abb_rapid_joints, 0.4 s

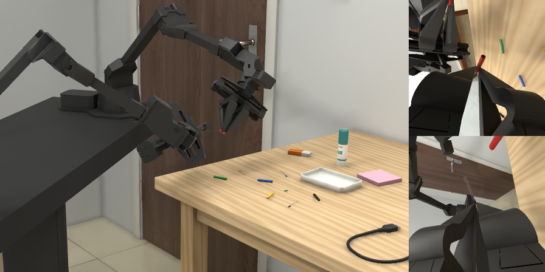R joints 41 46 79 100 55 115, 415 57 106, -12 97 -22, 52 -12 -84, 2. L joints 29 46 58 51 69 -38, 505 54 120, -17 -74 -65, 70 37 -60, 5. Camera 861 -1506 548, -24 93 -27, 97 26 1
T_ROB_R: MoveAbsJ [41.0,46.3,79.3,99.8,55.3,115.1], vmax, fine, tool0;
T_ROB_R: g_MoveTo 2.1;
T_ROB_L: MoveAbsJ [29.0,45.9,58.0,51.3,68.7,-37.5], vmax, fine, tool0;
T_ROB_L: g_MoveTo 5.3;

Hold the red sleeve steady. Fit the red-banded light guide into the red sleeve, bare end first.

T_ROB_R: MoveAbsJ [47.3,43.2,89.2,129.3,47.2,120.7], vmax, fine, tool0;
T_ROB_R: g_MoveTo 0.0;
T_ROB_L: MoveAbsJ [28.9,44.4,62.0,56.9,64.7,-24.9], vmax, fine, tool0;
T_ROB_L: g_MoveTo 1.1;
